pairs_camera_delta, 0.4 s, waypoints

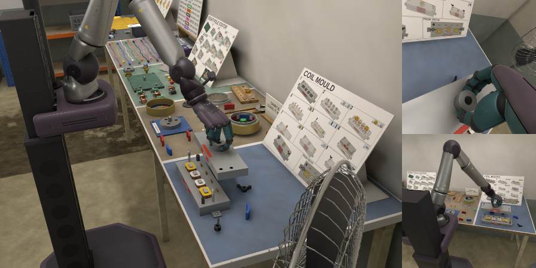R 51 29 1186, 4 89 46, 77 27 -58, 29, tips 15 25 124, 24 70 126, 6 69 125, -10 42 56, -22 42 51. Base. Camera 706, -4 -89 -46

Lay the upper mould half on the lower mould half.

position x=-56 y=+17 z=-31 rotation rx=+0.4 ry=-0.8 rz=-0.4 grip=-15 thumb thumb_x=+4 thumb_y=+33 thumb_z=-13 index index_x=-2 index_y=-20 index_z=-6 middle middle_x=+0 middle_y=-16 middle_z=-7 ring ring_x=+0 ring_y=-1 ring_z=+1 little little_x=+0 little_y=+0 little_z=+0 | base forward=+0 left=+0 turn_left=+0.0
